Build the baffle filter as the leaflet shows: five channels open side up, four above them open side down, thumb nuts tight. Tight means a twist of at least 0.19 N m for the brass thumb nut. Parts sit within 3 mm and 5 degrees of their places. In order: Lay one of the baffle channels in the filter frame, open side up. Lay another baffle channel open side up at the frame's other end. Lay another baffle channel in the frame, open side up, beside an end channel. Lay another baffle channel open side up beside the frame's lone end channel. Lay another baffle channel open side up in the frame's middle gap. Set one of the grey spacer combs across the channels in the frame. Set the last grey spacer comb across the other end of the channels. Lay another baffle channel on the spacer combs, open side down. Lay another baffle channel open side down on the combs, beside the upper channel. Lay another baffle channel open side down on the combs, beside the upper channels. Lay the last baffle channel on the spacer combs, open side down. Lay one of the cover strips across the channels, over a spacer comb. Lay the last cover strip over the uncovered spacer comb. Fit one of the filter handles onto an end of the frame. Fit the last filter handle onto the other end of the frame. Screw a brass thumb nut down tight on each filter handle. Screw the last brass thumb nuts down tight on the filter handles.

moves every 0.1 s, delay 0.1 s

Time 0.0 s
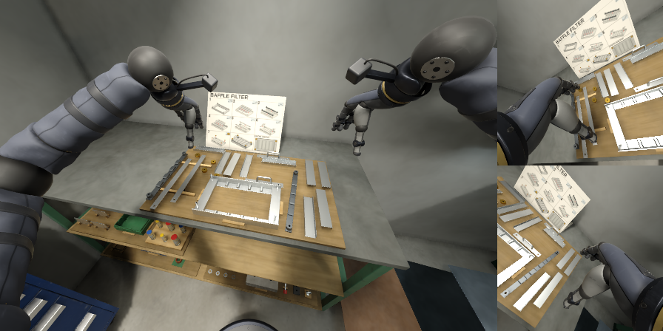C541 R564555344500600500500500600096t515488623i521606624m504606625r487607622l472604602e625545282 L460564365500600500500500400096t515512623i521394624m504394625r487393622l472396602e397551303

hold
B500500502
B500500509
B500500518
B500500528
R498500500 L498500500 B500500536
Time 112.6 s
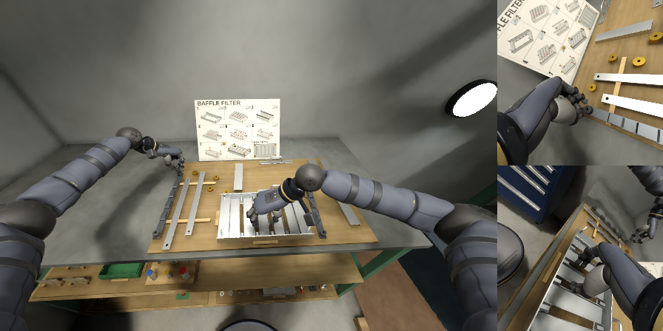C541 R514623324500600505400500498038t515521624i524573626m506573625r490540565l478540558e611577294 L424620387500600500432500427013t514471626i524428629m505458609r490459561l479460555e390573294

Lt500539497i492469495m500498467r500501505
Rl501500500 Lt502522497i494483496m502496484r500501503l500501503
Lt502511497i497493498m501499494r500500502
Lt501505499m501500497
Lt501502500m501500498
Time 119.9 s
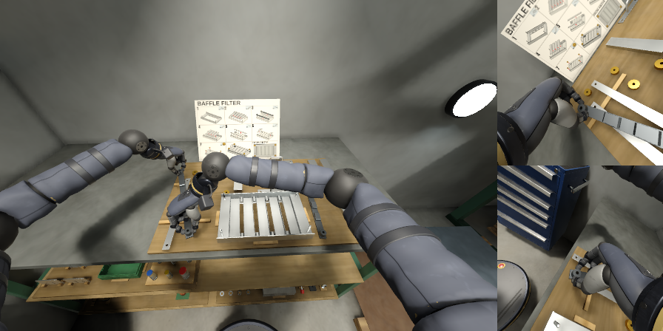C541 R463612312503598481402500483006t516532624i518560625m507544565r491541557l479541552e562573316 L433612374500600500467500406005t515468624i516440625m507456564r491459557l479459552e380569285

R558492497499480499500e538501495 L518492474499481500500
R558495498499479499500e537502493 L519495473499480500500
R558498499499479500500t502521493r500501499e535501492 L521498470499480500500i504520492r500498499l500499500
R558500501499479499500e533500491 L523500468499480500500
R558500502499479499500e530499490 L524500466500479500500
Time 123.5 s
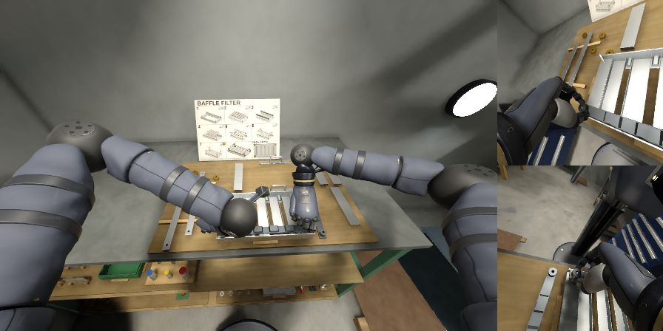C541 R549620319520598495478499402006t517532624i518560625m507545563r490543556l478542551e603559303 L479620316500600499574499432005t517468624i518440626m507455563r490457556l478458551e426543315

R500505500 L500505499
R501505500 L500505500
R501504500 L500503500
hold
Lt503479493i501520492
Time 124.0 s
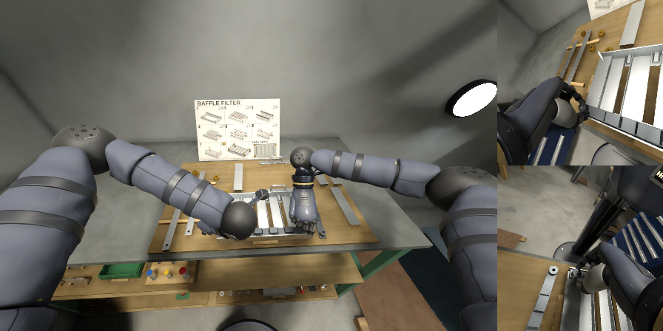C541 R549622319520598495478499402006t517532624i518560625m507545563r490543556l478542551e603560304 L479622316500600499574499432005t518468624i518440626m507455563r490457556l478458551e427544315

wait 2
Rt502512496i500488496 Lt502488496i501511496
R500499500t500501500i500499500 L500499500t500499500i501501500
Rt500499500i500501500 Lt500501500i501499500
R500499500t501498500i501503500 L500498500t500502500i500497500
R500498499t501497500i501503500 Lt500503500i500497500
R500497499t500495500i500505500m500499502r500499502l500499501 L500497500t500505500i500494500m500501502r500501502l500501501
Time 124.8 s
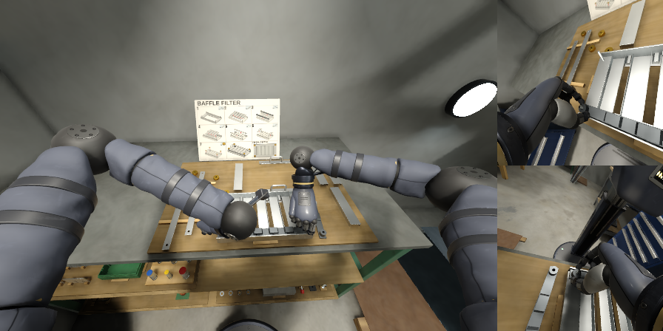C541 R549621319521598495478499402010t517530624i518563626m507545563r490543556l478542551e603560303 L479621316500600499574499432009t517471624i518437626m507455563r490457556l478458551e426544315

R500491500t499496500i499505500m500499506r500497503l500499503 L500492500t499504500i499495500m500501506r500502503l500502503
R500485502501501501500i498503500r500498506l500498506 L502486500500501500500t498502500i498496500m500502507r500502507l501502506e503482498
R503479513502509504500t499499500i498501500m500500506r500500505l501499505 L514480500501506500500m500501507r500500505l501501503e514472498
R507477524502517507500t499500500m500500506r500500504l501499503 L529478500502511499500m500500506r500501503e522475499
R512486534503524509500t499500500m500499504l500500502 L543485500502516498500i499500500m500499504r500500502l500500502e529487501
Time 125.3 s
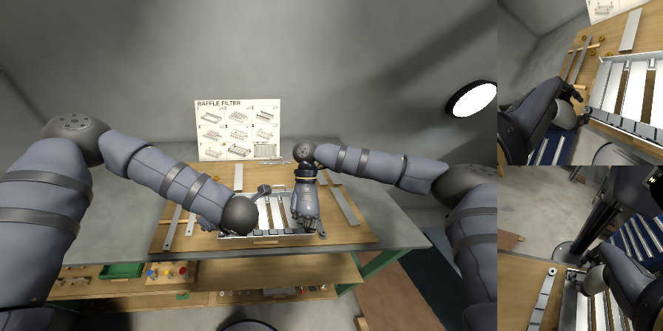C541 R550614323516599495469500405016t516525624i516568626m507544570r490541562l478540556e607557302 L484614316500600500569500428015t516475624i516432626m507457571r490458562l479460556e432535314

R513496541505528510500m500500503r500500502l500500502 L552494501502520497500r500500502l500500502e533496503
R512501543506530510500r500500502 L555499502502522496500r500500502l500500503e532507504
R511501543508530509500l500500502 L555500502502523496500r500500502e529510503
R511501541509530508500r500500502 L555500502502523496500e529508501
R511502541510530507500r500499501l501500501 L555500501502522495500r500501501l500501501e523513502
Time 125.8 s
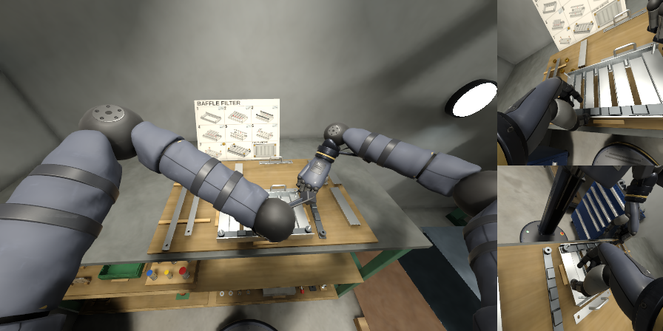C541 R555612345497600502425499434016t515525624i516568626m507544574r490541565l478539559e613558296 L512612317506600502537500407015t515475624i515431626m507457574r490459565l478460559e449536315

R511505541511530506500 L555500501501522495500r500501501e517528504
R510508541511530504500 L555500502501522495500e515540504
R509511541512530503500 L555500503500522495500l501500500e515544502
R508512541513530502500e506504494 L554501503500522495500e515545499
R508512539512529501500 L551506503500521495500e515547496
